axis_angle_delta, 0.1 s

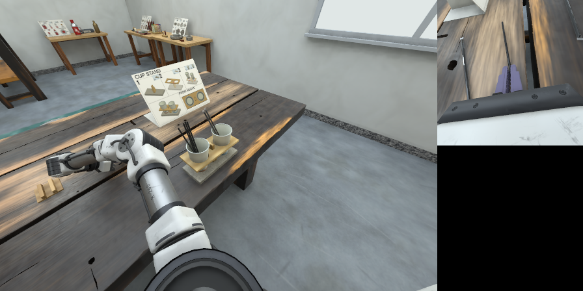R 831 303 15, 58 -58 -57, -71 -71 0, 5. Base. Camera 249 -18 562, 71 -15 -68, -21 -98 0

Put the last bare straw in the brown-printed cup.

position: 0.2 -0.1 -0.5; rotation: 0.66 0.71 0.25 0.7; gripper: 0.0
base: 0.0 0.0 0.0
